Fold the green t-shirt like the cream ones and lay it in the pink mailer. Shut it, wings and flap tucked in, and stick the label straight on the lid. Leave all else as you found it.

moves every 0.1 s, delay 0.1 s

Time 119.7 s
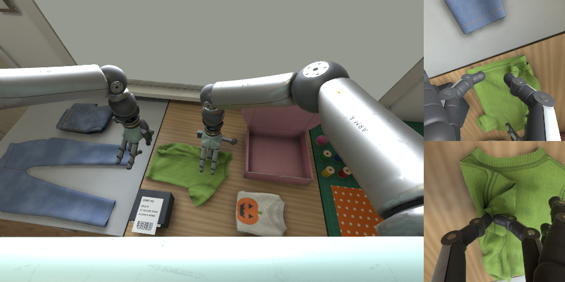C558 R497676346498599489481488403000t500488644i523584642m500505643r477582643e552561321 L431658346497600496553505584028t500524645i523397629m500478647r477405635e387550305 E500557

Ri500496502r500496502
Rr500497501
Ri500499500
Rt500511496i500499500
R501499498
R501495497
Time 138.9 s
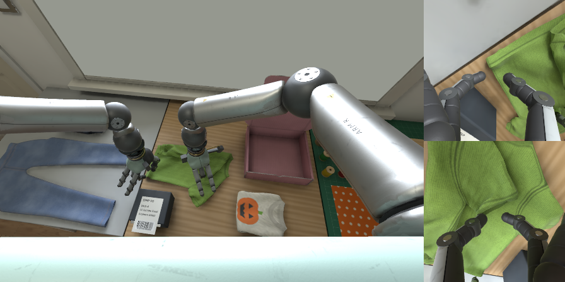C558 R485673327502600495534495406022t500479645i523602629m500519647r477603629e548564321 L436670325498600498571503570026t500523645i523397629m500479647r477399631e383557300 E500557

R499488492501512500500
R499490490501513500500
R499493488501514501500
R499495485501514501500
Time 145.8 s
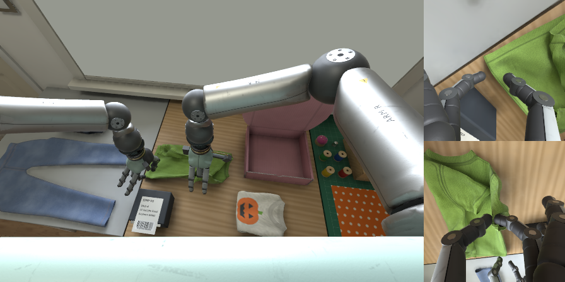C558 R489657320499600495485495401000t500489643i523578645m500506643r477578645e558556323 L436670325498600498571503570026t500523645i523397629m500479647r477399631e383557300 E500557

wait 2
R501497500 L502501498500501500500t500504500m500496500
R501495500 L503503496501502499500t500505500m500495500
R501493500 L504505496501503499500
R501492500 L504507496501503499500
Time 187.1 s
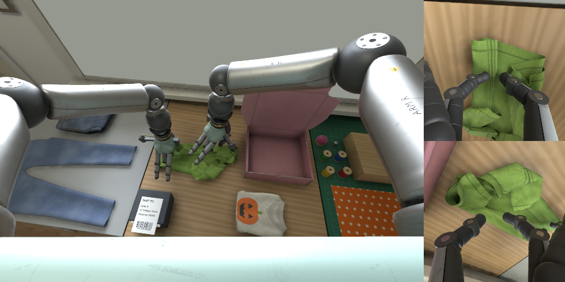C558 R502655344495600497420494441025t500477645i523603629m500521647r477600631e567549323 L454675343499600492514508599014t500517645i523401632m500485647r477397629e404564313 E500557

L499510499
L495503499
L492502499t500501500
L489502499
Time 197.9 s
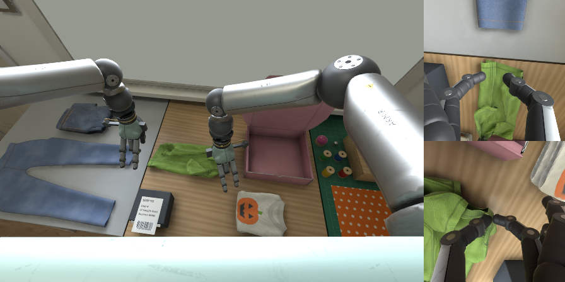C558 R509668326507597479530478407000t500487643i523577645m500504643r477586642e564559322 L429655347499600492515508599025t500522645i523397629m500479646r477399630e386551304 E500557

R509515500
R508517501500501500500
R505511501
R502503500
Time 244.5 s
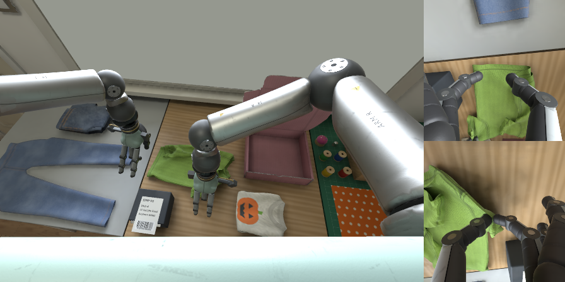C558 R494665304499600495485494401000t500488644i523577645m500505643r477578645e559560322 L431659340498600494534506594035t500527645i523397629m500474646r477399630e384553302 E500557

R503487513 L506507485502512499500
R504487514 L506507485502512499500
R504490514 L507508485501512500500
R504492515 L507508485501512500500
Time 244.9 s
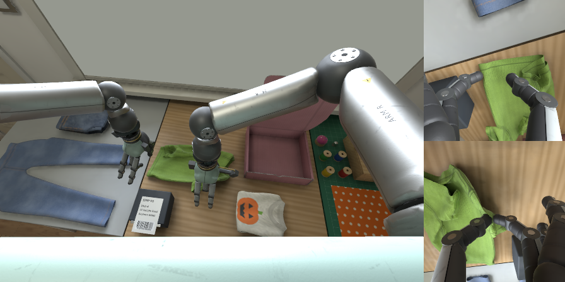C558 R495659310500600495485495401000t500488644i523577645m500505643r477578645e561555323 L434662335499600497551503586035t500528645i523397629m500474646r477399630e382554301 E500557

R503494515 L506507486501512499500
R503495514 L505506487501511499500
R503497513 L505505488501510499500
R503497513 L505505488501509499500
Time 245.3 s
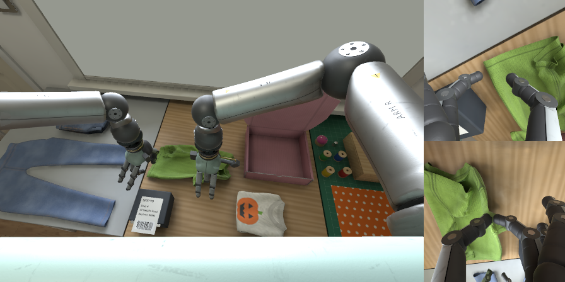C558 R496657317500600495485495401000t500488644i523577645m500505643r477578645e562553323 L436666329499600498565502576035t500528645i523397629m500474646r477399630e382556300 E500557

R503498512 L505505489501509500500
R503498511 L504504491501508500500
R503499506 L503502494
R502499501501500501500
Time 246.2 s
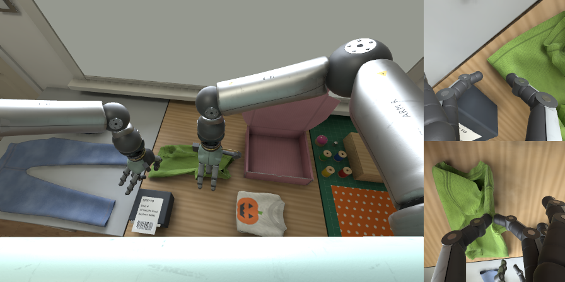C558 R497656323499600495485495401000t500488644i523577645m500505643r477578645e564552323 L438669324500600500575500566035t500528645i523397629m500474646r477399630e381558299 E500557

L501499500e503498503
Le503498503
hold
hold
L502502498
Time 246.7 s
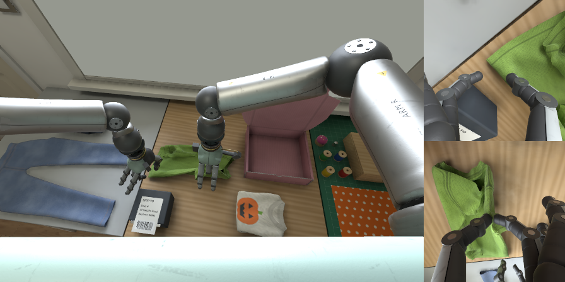C558 R497656323499600495485495401000t500488644i523577645m500505643r477578645e564552323 L438669325500600500575500566035t500528645i523397629m500474646r477399630e382557300 E500557

L505505497
L506507497
L506507498
L505509498
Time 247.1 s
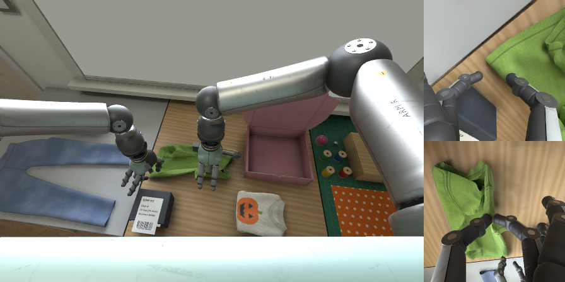C558 R497656323499600495485495401000t500488644i523577645m500505643r477578645e564552323 L439671324500600500575500566035t500528645i523397629m500474646r477399630e383558300 E500557

L503510498
L501509499
L501509499
L502509498
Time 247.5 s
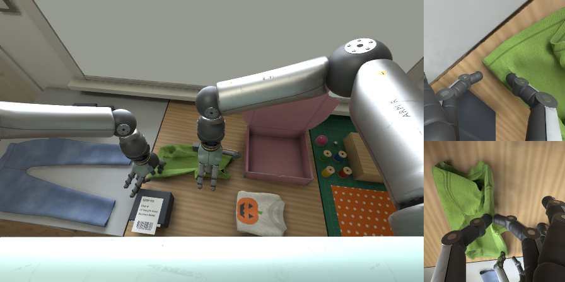C558 R497656323499600495485495401000t500488644i523577645m500505643r477578645e564552323 L440675324500600500576500565035t500528645i523397629m500474646r477398630e384561301 E500557

L502508498t500499500m500501500
L502505498t500498500i500501500m500503500
L503502499t500494499i500503503m500509498r500501501
L503501499t500489497i500506505m500517495r500504503
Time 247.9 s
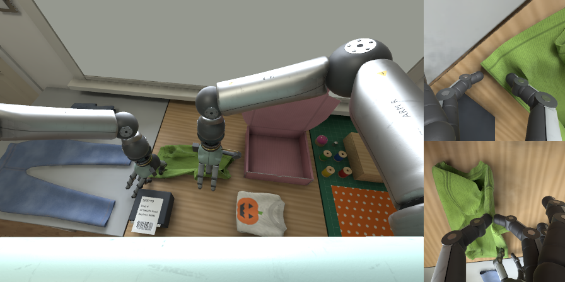C558 R497656323499600495485495401000t500488644i523577645m500505643r477578645e564552323 L441678324500600499576500565033t500527645i523398630m500476646r477398630e386563301 E500557

L503501500t500488497i500506505m500517495r500508506
L503500500t500485495i500506505m500518493r500507505
L504499500t500486496i500506505m500515494r500506505
L504499500t500489497i500507505r500507505
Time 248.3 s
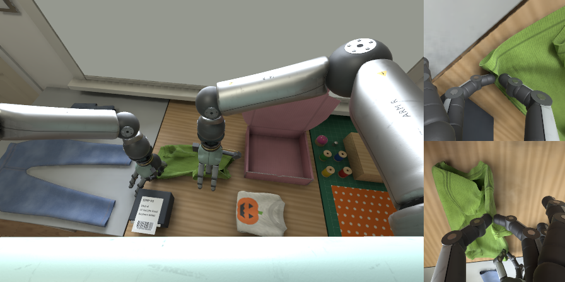C558 R497656323499600495485495401000t500488644i523577645m500505643r477578645e564552323 L441679325500600500576500565001t500514641i523404635m500495640r477404635e386563302 E500557

L504499501t500490497m500509497
Lt500491497i500504503m500510497r500507504
L504499500t500490497i500505503m500511496r500507504
L504499500t500489496i500504502m500513495r500507504
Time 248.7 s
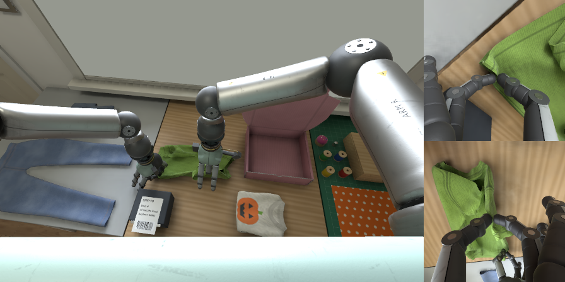C558 R497656323499600495485495401000t500488644i523577645m500505643r477578645e564552323 L442679325500600500576500565000t500513642i523411640m500495641r477410639e387563303 E500557

L504499501t500487495i500501501m500514494r500507504
L504499501i500502501r500507504
L504499501m500515493r500507504
L504500500t500487494i500501500r500506503
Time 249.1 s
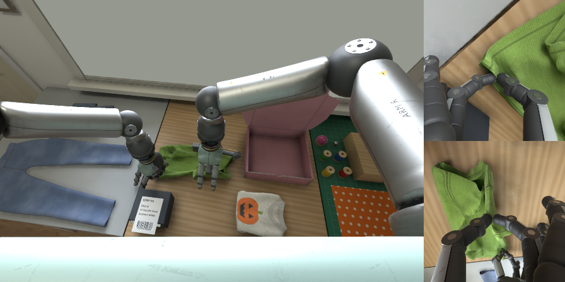C558 R497656323499600495485495401000t500488644i523577645m500505643r477578645e564552323 L443679326500600500576500565000t500512643i523415642m500495642r477417642e388564303 E500557

L503500500i500501501
Li500502501
Li500502501r500502501
Li500499499
Li500500499
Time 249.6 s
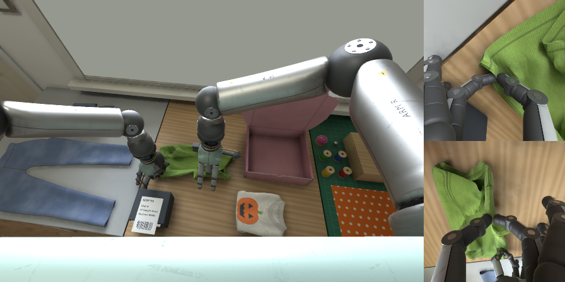C558 R497656323499600495485495401000t500488644i523577645m500505643r477578645e564552323 L444679327500600500575500566000t500512643i523417643m500495642r477422645e389564304 E500557

Li500501500
Li500503501
Li500505502
hold
L501498500
R501500502 L500493499499498501500
R501500504 L499488499499496502500t500489496m500512495
R501500504 L499488500499495502500t500494498i500501501m500505499r500501500
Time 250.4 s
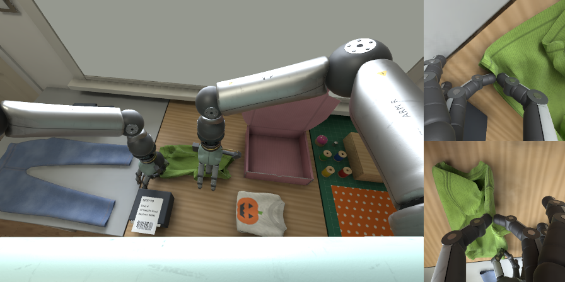C558 R497656323499600495485495401000t500488644i523577645m500505643r477578645e564552323 L444678326499600499575501566000t500512643i523422645m500495642r477423645e389563304 E500557

R502500504 L499490499498494502500t500495499m500503500
R502500505 L499492500498494502500
R502501505 L499494502499494501500t500494498m500504499r500498499
R502501505 L500495503500493500500t500494498m500505499
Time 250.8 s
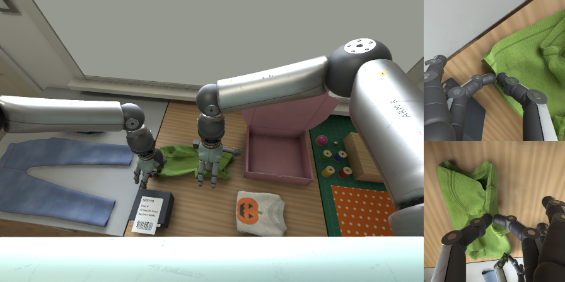C558 R497657326499600495485495401000t500488644i523577645m500505643r477578645e564552323 L443674327497600497569504572001t500512644i523423646m500494644r477425646e389561305 E500557

R502502505e498498500 L501496504500492500500
R503503505 L501496506499491501500t500494498m500506498
R502503506500500500500 L501497507499491501500t500493498
R503504506 L501498507500491501500
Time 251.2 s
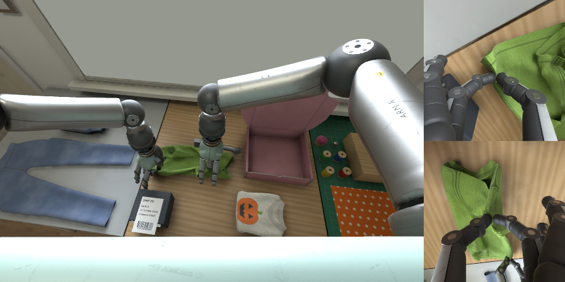C558 R498659329499600495485495401000t500488644i523577645m500505643r477578645e563552323 L443673329497600496560505580000t500512644i523423646m500494644r477423645e390561305 E500557

R503504507 L501499507500491500500t500493497m500507497
R503504507 L502499506500491500500
R503505508 L501500505500491500500t500493497
R503507508 L501500505500491500500
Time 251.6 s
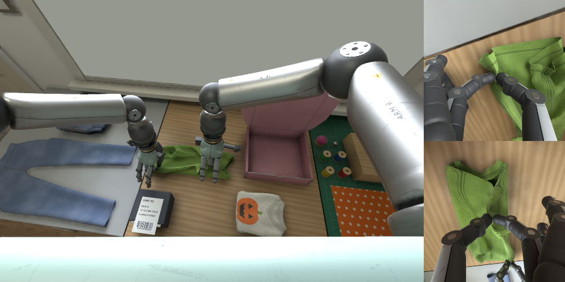C558 R498661332499600495485495401000t500488644i523577645m500505643r477578645e563553323 L443672332497600495548506587000t500511645i523423646m500494644r477423645e391562306 E500557

R502508508 L501501505500491500500
R502508507 L502501506500492500500
R502509507 L502501505500492500500
R502509506 L501501505501493500500
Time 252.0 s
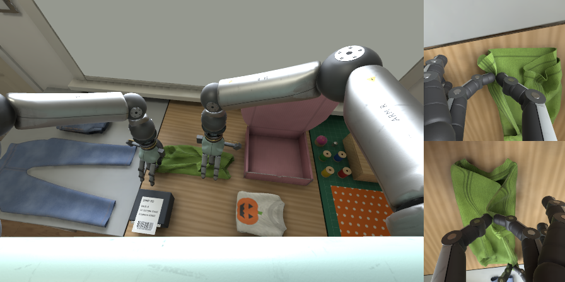C558 R499664336499600495485495401000t500488644i523577645m500505643r477578645e562555323 L443673335498600494536506593000t500511645i523423646m500494645r477423645e392563306 E500557

R502509505 L501502504501494500500
R502510505 L502504503500494500500
R502511504 L502505503500494501500
R501511504 L501505504500495501500
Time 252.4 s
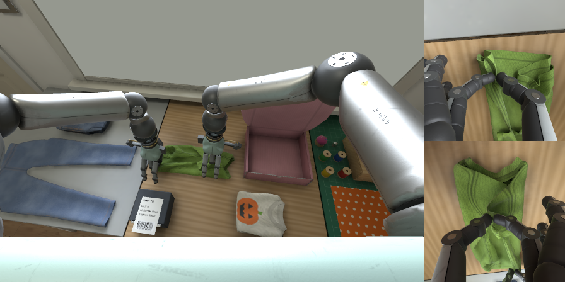C558 R499668338499600495485495401000t500488644i523577645m500505643r477578645e560558322 L443674337499600495528506596000t500511645i523423646m500494645r477423645e393565306 E500557

R501510504 L501504504500495500500
R501506502 L501503502
R501502500
hold
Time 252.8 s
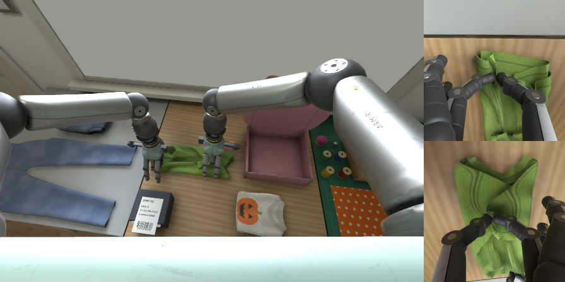C558 R500673340499600495485495401000t500488644i523577645m500505643r477578645e559561322 L443677339499600494520506598000t500511645i523423646m500494645r477423645e394566307 E500557

hold
hold
R501499500i500501500 L501499500i500499499r500499500
R501499501t500511496i500507497m500488495r500506497 L501499501t500495498i500493496m500504499r500493497
R501499501t500503499i500516491m500499500r500515491 L501499501t500500499i500483491m500499501r500483491
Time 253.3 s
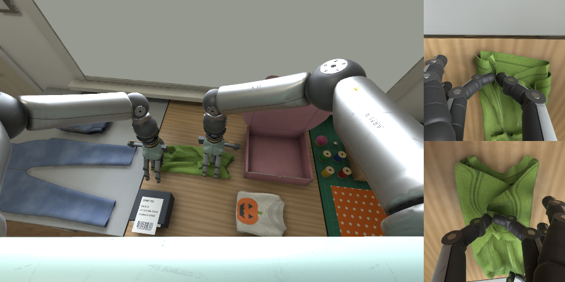C558 R500673341499600495485495401000t500488644i523578645m500505644r477578645e559561322 L443677339499600494520506598000t500511645i523423645m500493645r477422645e394566307 E500557

R501499501t500497501i500519489m500508503r500518489 L502498501t500502500i500477485m500495502r500482489
R501499501t500496501i500516489m500510503r500516489 L502498501t500505501i500485490m500492502r500482487
R501499501i500511491r500510492 L501499501t500503501m500495501
R501499501t500495501m500506501r500507494 L501499501t500505500i500496497m500494500
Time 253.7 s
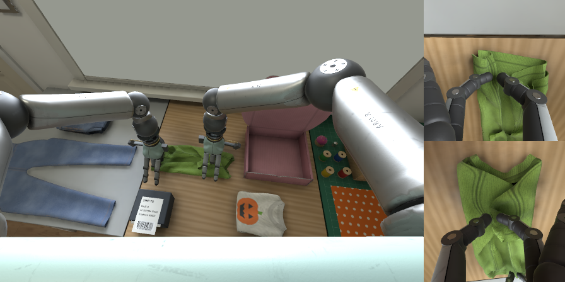C558 R500673341499600495485495401009t500486645i523598633m500512646r477597634e559561322 L444677340499600494520506598008t500514645i523403634m500488646r477402633e395566307 E500557

R501499501t500498500i500504496m500502500 L501499501t500502500i500496496m500499500
R501499501t500495500m500504500r500502499 L501499501t500504500m500496500
R501499501t500499500m500501500r500501499 L501499501t500502500i500496496m500498500
R501499501t500496500i500506494m500504500 L501499501t500505500i500496496m500495500
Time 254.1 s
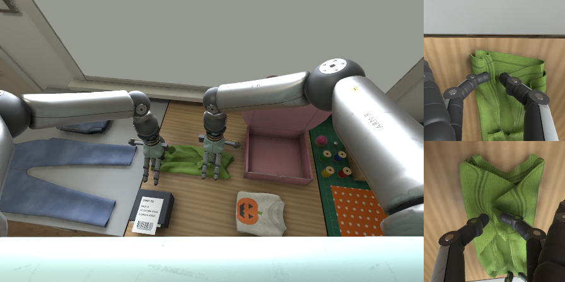C558 R500673342499600495485495401017t500482645i523598633m500517647r477602629e558561322 L444677341499600494520506598015t500517645i523401633m500485646r477398629e395566308 E500557

R501498501t500498500m500501500 L501498501t500502500i500496496m500499500
R501490502t500495500m500504500 L501491501t500504500m500496500
R501482502t500499500i500504496m500501500 L501483501t500505500m500495500e499489503
R502479500500501500500t500496500m500504500 L500479501
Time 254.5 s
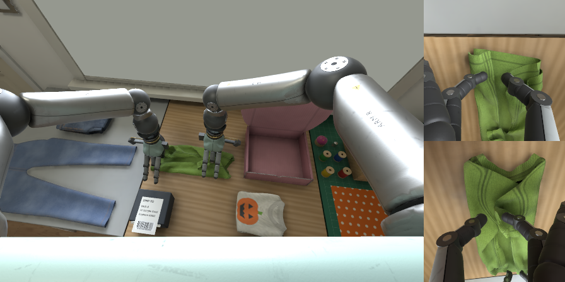C558 R500670344499600495485495401023t500479645i523599632m500520647r477602629e559559322 L444674342499600494520506598022t500521645i523402633m500481646r477398629e396565308 E500557

R502479499500503500500t500493500m500506500r500500501 L501478502t500501500i500496496m500499500
R501480499500507500500m500507500e503488501 L501478502500504500500t500503500m500497500
R502480498500510500500r500500501 L502478503500509500500t500505500m500495500
R502480495499512500500i500504496m500502500 L502478503500511500500t500505500
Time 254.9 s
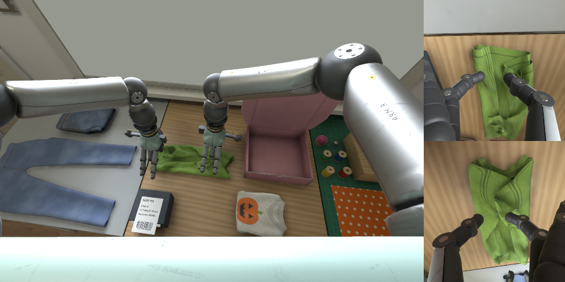C558 R500661344499600495478495403035t500473645i523598633m500526647r477603629e561554323 L444665343499600494524506597029t500524645i523402633m500477647r477398629e394559308 E500557

R503481494499512500500 L503478503500511500500i500496496
R504483493500512500500r500501499 L503479503500511501500
R504485492500511501500r500502498 L503481504500511501500
R505489491499510501500i500504496 L503485503500510500500i500494494e506487505
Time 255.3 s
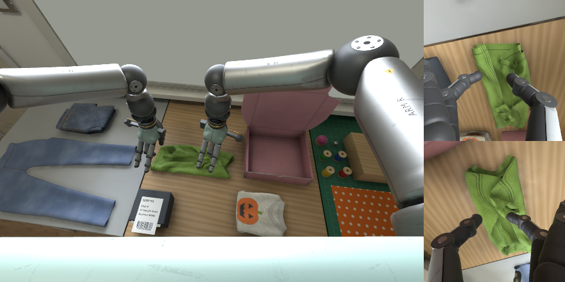C558 R501654341498600495461495408037t500472645i523598633m500527647r477601631e565550323 L445656345497600495540506591037t500528645i523402633m500473647r477398629e394554309 E500557

R505491491499510500500 L503487503500509500500e507486506
R504494491500509500500 L503489502500508500500e507487506
R503495491500507500500 L503491501500507500500i500496496e506489505
R502497493500504500500i500504496 L502493501e504494503
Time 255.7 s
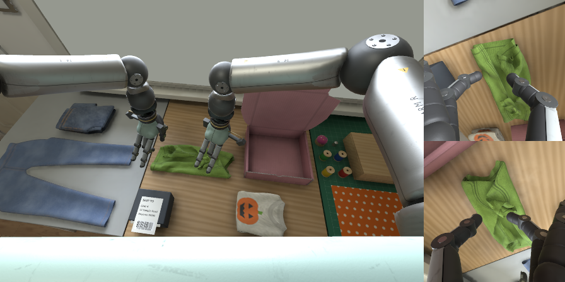C558 R503650338497600495449494414037t500472645i523598633m500527647r477601631e570550322 L446651346497600495552506585037t500528645i523401632m500473647r477398629e396548311 E500557

L501497500
hold
hold
Ri500504496 Li500496496
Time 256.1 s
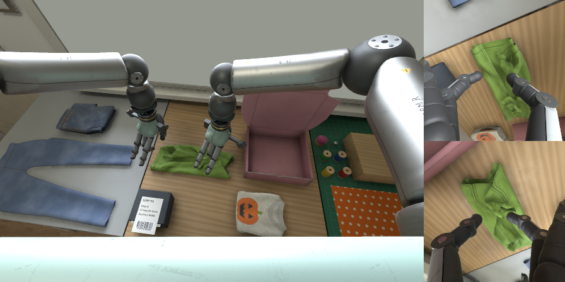C558 R503650337497600495446494416037t500472645i523598633m500527647r477601631e571550322 L446650347497600495554506584037t500528645i523402633m500473647r477398629e396546311 E500557

R501499499
R501499499500501500500 L500502499t500496500m500503500
R501500498500504501500 L499508498500499500500t500495500m500505500
R502501497501505501500i500504496 L498513498500498500500t500495500m500505500
R502501496501506501500 L497515498501498500500t500495500m500505500
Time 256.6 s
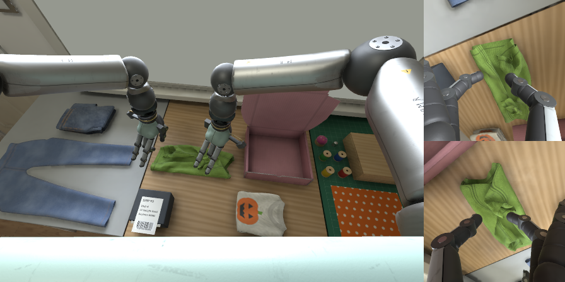C558 R503651337496600495443494418037t500472645i523597634m500527647r477601631e572550322 L446653347497600495553506585031t500525645i523402633m500476647r477398629e396547311 E500557

R502501496501506501500 L497517498501497499500t500497499i500496496m500504499
R502501497501506501500 L496518498501497499500t500492497i500498498m500512496r500504504
R501501497501506501500i500504497 L496519498501497500500t500499500i500496496m500501500r500499500
R501501496501506501500 L496519498502497500500t500496499i500496497m500505499r500502501
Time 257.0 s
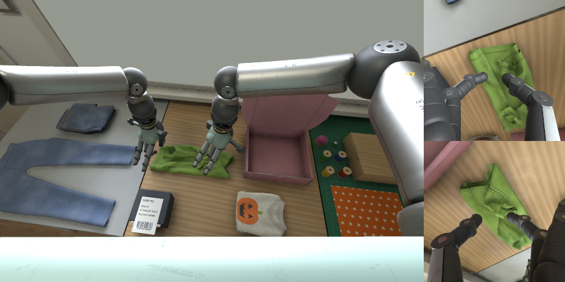C558 R504651336494600497436494423037t500472645i523597634m500527647r477601631e574552321 L444661346498600496549505587017t500519644i523403634m500485645r477399630e395552310 E500557

R502501496501507501500 L496519498501497500500t500502501i500498498m500496502r500499499
R503501496501507501500i500504496 L496518499501497499500t500502501i500496496r500497498
R503501496501507501500 L498516498501498499500i500497497r500496496
R502501496501507501500i500504497 L498513498501498500500r500498498
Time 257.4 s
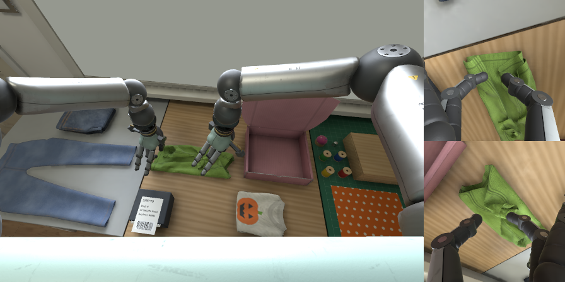C558 R504652335493600499429494430037t500472645i523600632m500527647r477601631e576553321 L442669346499600497545503589020t500520644i523400631m500482646r477399631e395557310 E500557

R502501496501507501500i500503498 L499511498m500499500r500499499
R502501496501508501500i500503497 L500509499501499500500i500499499
R502501495501509501500 L500509499
R502502495501509501500i500502498 L500509499
